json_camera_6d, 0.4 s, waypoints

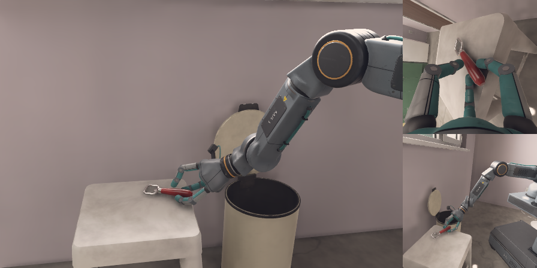R -58 154 981, -81 44 40, 53 83 16, 29, tips 0 -22 147, 20 11 146, -20 10 146. Camera 959, 3 -93 -36
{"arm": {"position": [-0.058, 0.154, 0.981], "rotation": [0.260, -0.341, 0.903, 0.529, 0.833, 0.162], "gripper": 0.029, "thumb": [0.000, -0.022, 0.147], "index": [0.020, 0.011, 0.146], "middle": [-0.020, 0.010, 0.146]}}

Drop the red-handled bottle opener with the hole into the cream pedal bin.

{"arm": {"position": [-0.058, 0.160, 0.983], "rotation": [0.262, -0.341, 0.903, 0.529, 0.833, 0.162], "gripper": 0.005, "thumb": [0.000, -0.010, 0.143], "index": [0.008, 0.005, 0.141], "middle": [-0.007, 0.004, 0.141]}}
